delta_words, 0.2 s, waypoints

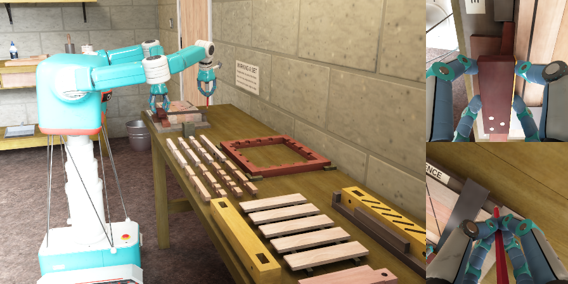R -29 361 1801, 4 95 30, 3 30 -95, 0, tips 0 -5 123, 6 0 123, 0 9 123, -7 0 122. L -260 446 1867, -2 100 1, 47 0 88, 51, tips 0 32 122, 33 0 122, 0 -32 122, -32 0 122. Base. Camera 508, 0 31 95, 100 2 0

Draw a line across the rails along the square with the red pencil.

R left 13 up 1 near 28 tipnear 3 cw 4 tipleft 1 close 1t503530473i464503463m504460458r533503471 L left 2 up 15 near 1 tipaway 0 close 15t500472486i459502475m503540477r540503477 B500500500
